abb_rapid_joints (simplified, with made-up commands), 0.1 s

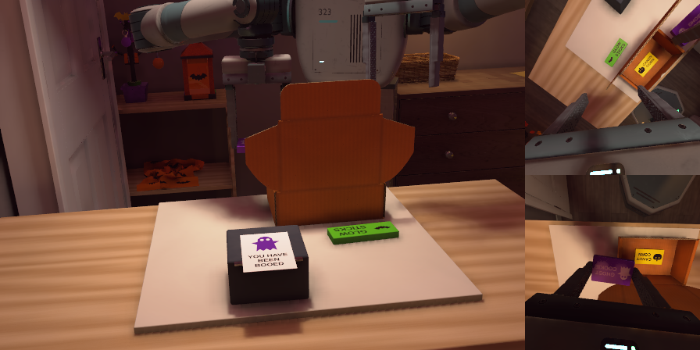R joints 89 23 -81 92 -91 99 -129, 635 -84 169, 1 -1 -100, -29 96 -1, 87. L joints 105 37 -84 107 99 -101 51, 583 181 285, 11 4 -99, -33 -94 -8, 112. Torso joints 641. Base. Camera 1596 251 470, -89 -31 -35, -31 95 -4
T_ROB_R: MoveAbsJ [89.3,23.3,-80.6,91.8,-91.0,99.3,-128.8], v10, fine, tool0;
T_ROB_R: g_MoveTo 86.9;
T_ROB_L: MoveAbsJ [104.8,37.2,-83.6,107.1,98.9,-101.2,51.2], v10, fine, tool0;
T_ROB_L: g_MoveTo 111.8;
Set_torso [640.8];
Set_base [0.0,0.0,0.0];

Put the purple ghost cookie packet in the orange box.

T_ROB_R: MoveAbsJ [86.8,17.3,-82.0,93.7,-92.8,97.2,-124.6], v400, fine, tool0;
T_ROB_R: g_MoveTo 84.0;
T_ROB_L: MoveAbsJ [106.3,39.4,-85.7,98.1,100.2,-102.0,23.5], v400, fine, tool0;
